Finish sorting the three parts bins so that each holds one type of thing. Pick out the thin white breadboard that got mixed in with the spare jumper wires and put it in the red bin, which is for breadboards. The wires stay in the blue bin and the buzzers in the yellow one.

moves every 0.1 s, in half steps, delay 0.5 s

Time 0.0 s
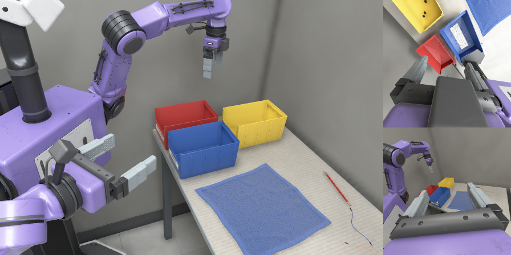C535 R476593360558507581582500442094e377628285 L522617501500600500460500408094e458567447

hold
R500498500
R500496500
R500490500e500490500 Le502492496
R500486500e498484501 L500502500e504486495
R500480500e498478501 Le503480493
R498476501e498476501 Le505480492
R498470501e500470500 Le505476492
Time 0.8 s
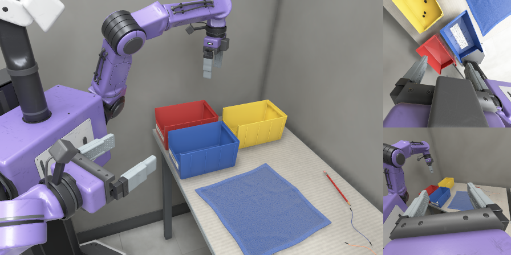C535 R476593360558507581582500442094e377628285 L522617501500600500460500408094e458567447

R500466500e500466500 Le506472491
R500462500e500462500 Le509468492
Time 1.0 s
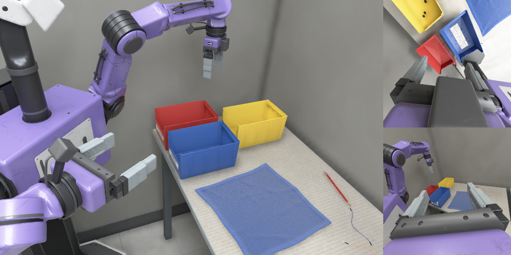C535 R476592360558507581582500442094e377628285 L522616501500600500460500408094e458567447

R500460500e500458500 Le509466492
R500456500e500454500 Le511464491
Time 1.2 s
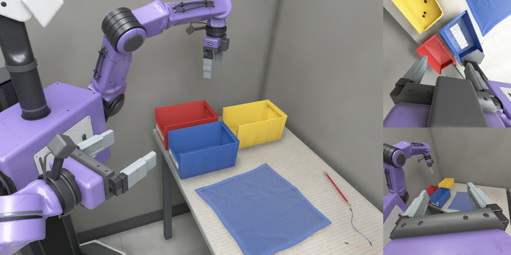C535 R476589360558507581582500442094e377625285 L522617501500600500460500408094e459564446

R500452500e500452500 Le511462491
R500448500e502450499 Le512460492
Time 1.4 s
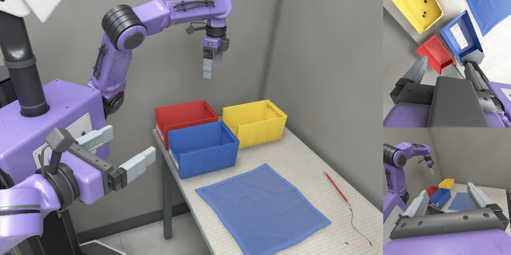C535 R476587360558507581582500442094e377624285 L522617501500600500460500408094e459563446

R500448500e502450499 Le512460492
R500446500e503450501 Le513460494
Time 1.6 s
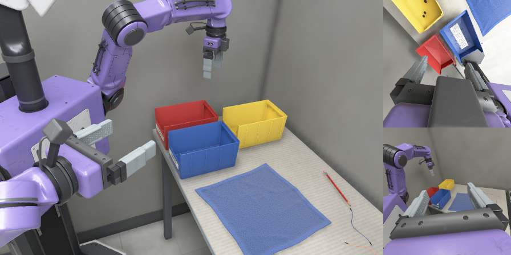C535 R476584360558507581582500442094e377620285 L522617501500600500460500408094e460560445

R500446500e503450501 Le513460494
R500444500e504450500 Le514460496
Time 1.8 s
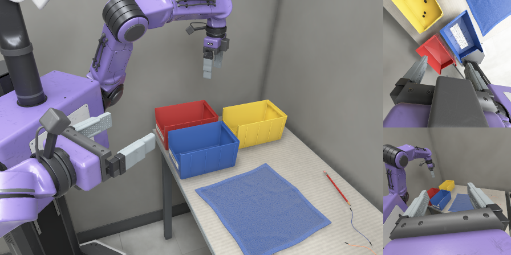C535 R476580360558507581582500442094e377617285 L522617501500600500460500408094e461557445

R500446500e502450499 Le516460495
R500448500e500450500 Le517460496
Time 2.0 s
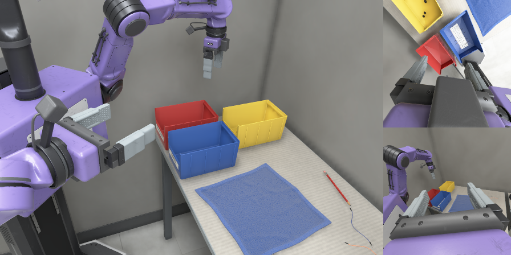C535 R476574360558507581582500442094e377610285 L522617501500600500460500408094e462552444

R500450500e500450500 Le517460496
R500450500e500450500 Le518460498
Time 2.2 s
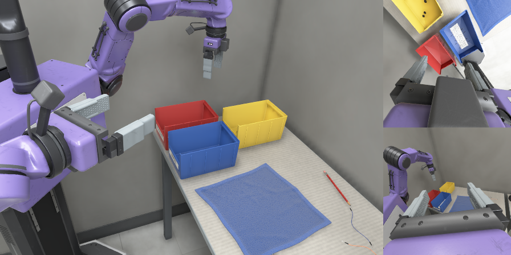C535 R476570360558507581582500442094e377608285 L522617501500600500460500408094e463550443

R500452500e498450501 Le518460498
R498454501e497450499 Le518460498
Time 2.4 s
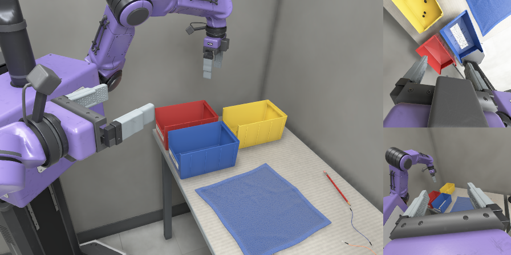C535 R476565360558507581582500442094e377603285 L522617501500600500460500408094e464547443

R498456501e496450500 Le519460500
R500460500e496452500 L500498500e519462500
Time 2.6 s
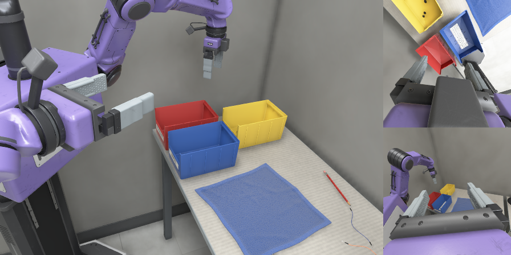C535 R476561360558507581582500442094e377599285 L522617501500600500460500408094e465543442

R500464500e497458499 Le517468501
R500470500e498466501 Le513474501
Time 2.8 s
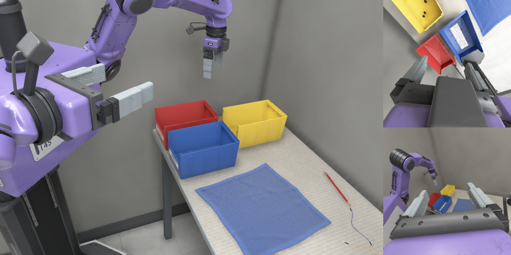C535 R476556360558507581582500442094e377594285 L522617501500600500460500408094e467540442

R500472500e500472500 Le510480501
R500476500e500478500 Le508484502
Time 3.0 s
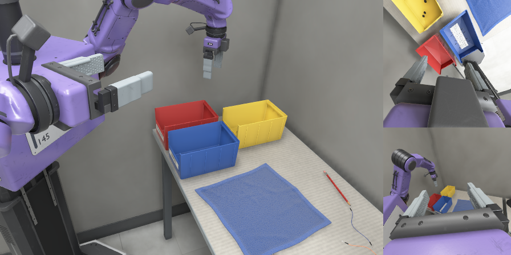C535 R476552360558507581582500442094e377590285 L522617501500600500460500408094e469536442

R500482500e500482500
R500488500e500488500 L500498500
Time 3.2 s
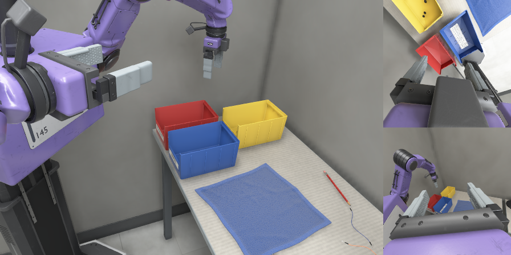C535 R476548360558507581582500442094e377585285 L522617501500600500460500408094e470532442

hold
hold
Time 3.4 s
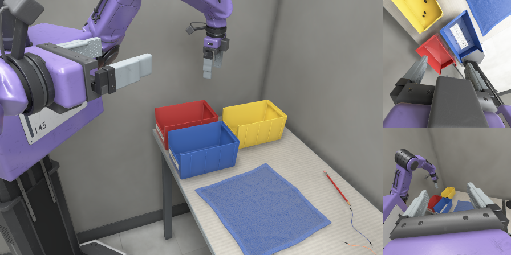C535 R476546360558507581582500442094e377582285 L522617501500600500460500408094e472530442

hold
L489516486501494497500
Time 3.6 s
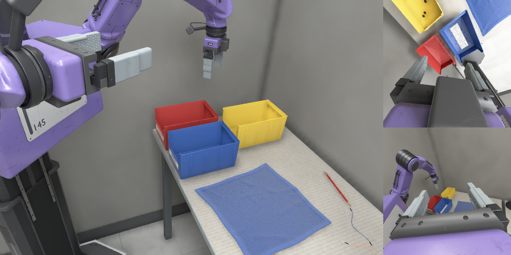C535 R476544360558507581582500442094e377580285 L522617501500600500460500408094e473528442

L476534470501484494500e475488487
L465554456504474491500e462480489
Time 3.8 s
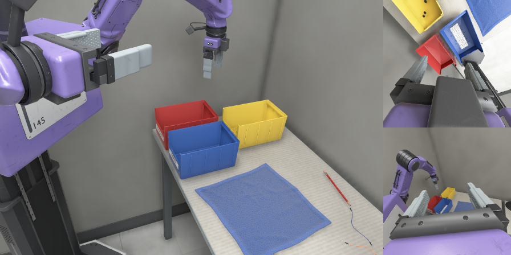C535 R476543360558507581582500442094e377579285 L522617501500600500460500408094e473527443

L461560449504466488495e457474496
L463564450503462486500e461476501
L467564455502460485495e472482504
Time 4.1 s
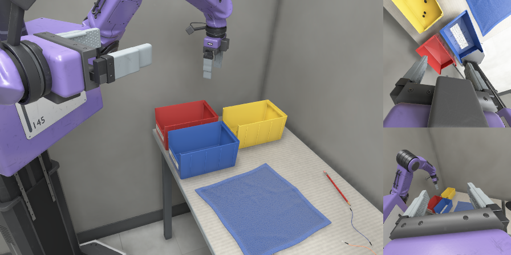C535 R476543360558507581582500442094e377579285 L522617501500600500461500408094e473527442

L471564459500460486500e480484513
R501498502 L475562461500460486496e489486516
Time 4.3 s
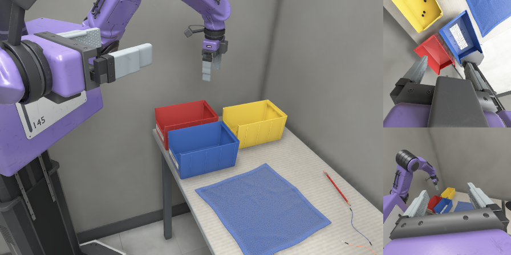C535 R476543360558507581582500442094e377578285 L520621498502600501466501406094e470526441

L479564463499460484500e502490522
L480564465499462484496
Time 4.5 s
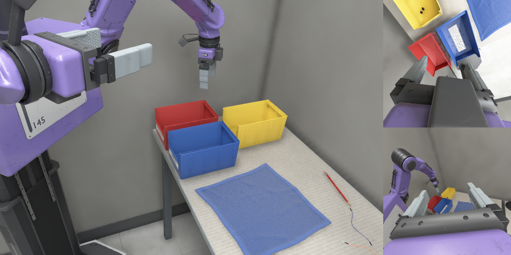C535 R476543360558507581582500442094e377578285 L517625495505600502473503404090e468525441

L483558473499468487500
L489550479498474489500
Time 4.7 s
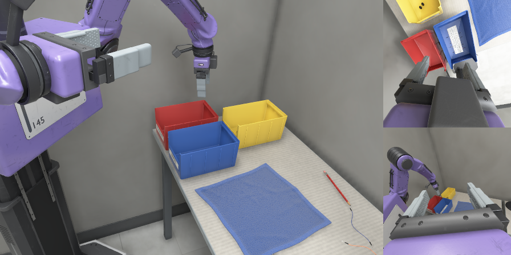C535 R476543360558507581582500442094e377578285 L514631491509600504485505401085e465523441

L492544484496478490500e528498558
L493544485497480492500e532516517
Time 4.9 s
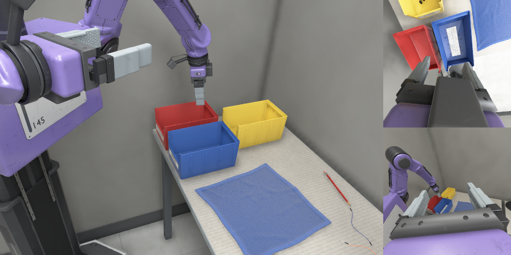C535 R476543360558507581582500442094e377579285 L512636487513599505498506400081e464522442

L496554486497480492500e544546453
L499564484499480491500
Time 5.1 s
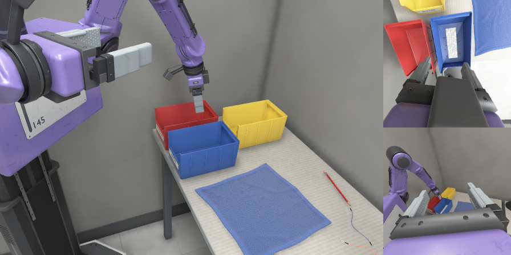C535 R476543360558507581582500442094e377578285 L510642484517598507511505401077e465521444

L505572485498480489500
L510570489
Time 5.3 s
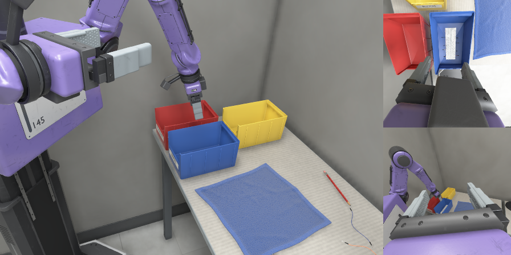C535 R476543360558507581582500442094e377578285 L509647482520598508519504402077e467521449

L508560495
L506538498
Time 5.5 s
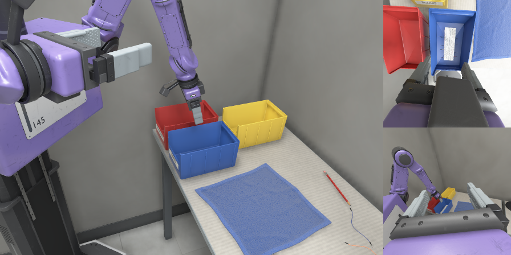C535 R476543360558507581582500442094e377578285 L509651480522597509526503403077e470521452

hold
hold
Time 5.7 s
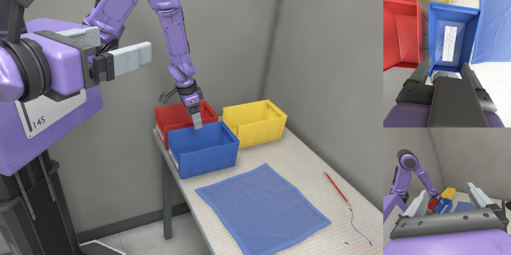C535 R476543360558507581582500442094e377578285 L508657479523597510532502405077e474527445

hold
hold
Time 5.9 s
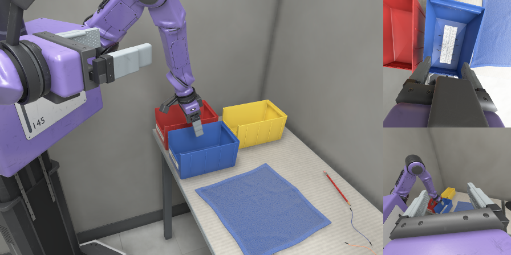C535 R476543359558507581582500442094e377578285 L509663478525596511537501407077e479536437

hold
L508522505
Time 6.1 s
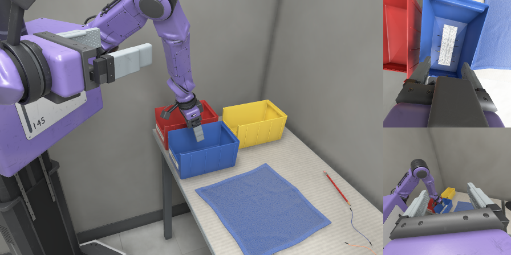C535 R476543360558507581582500442094e377578285 L509668478526596510537500407077e482541435

L514548508501500497500
L525580510502500496500
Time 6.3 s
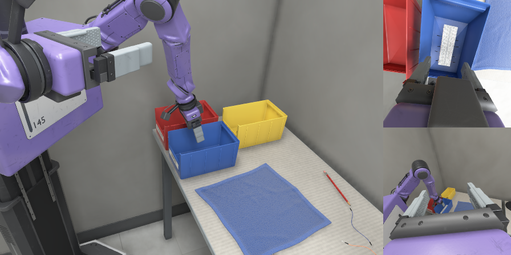C535 R476543360558507581582500442094e377578285 L509668478526596510537500407077e482541434

L531598511502500496500e550608485
L533604510502500496500e547610496
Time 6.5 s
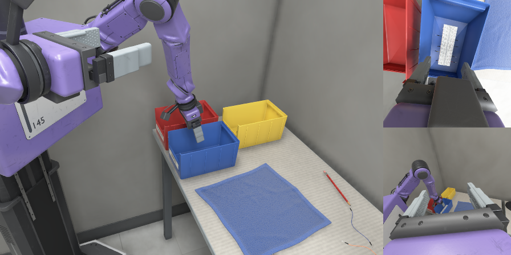C535 R476543360558507581582500442094e377579285 L509668477526596510537500407077e482541434

L529598512e539602506
L525584513
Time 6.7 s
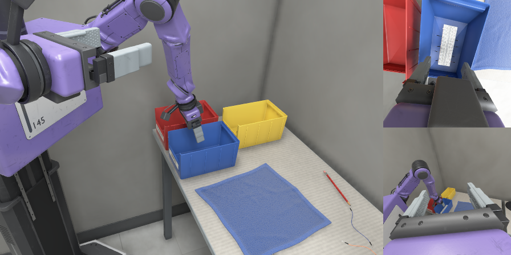C535 R476543360558507581582500442094e377579285 L510670478526596510537500407077e484545434

L521570510
L516552506
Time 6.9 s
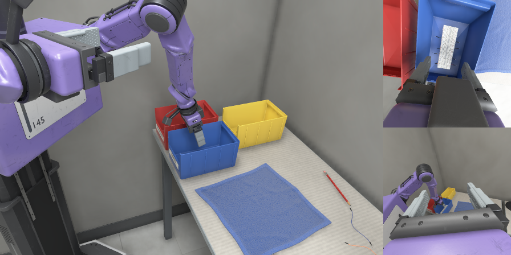C535 R476543360558507581582500442094e377578285 L512675479527596511537500407077e486550432

L512538504
L507520503
